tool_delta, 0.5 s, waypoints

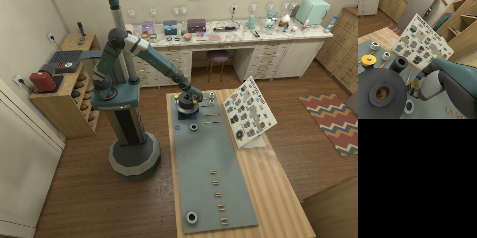R 103 843 827, 0 100 0, 99 0 -11, 10, tips 14 29 125, 17 64 126, 6 45 69. Base. Camera 1921, 0 78 63, 100 0 0

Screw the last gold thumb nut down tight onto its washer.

R500500500500500500507t499495499i501505499m500500499 B500500500
